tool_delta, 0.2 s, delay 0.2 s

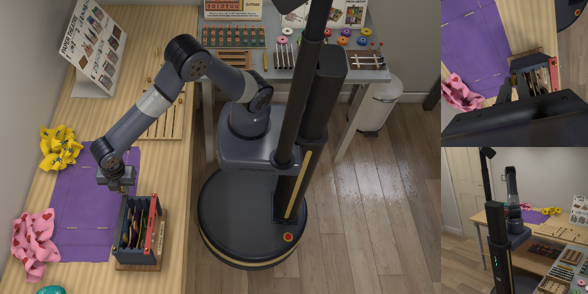R -314 1091 567, -1 100 1, 100 1 -2, 15. Base. Camera 1293, 0 83 56, 100 0 0

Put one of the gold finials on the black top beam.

R498499508501500500485 B500500500
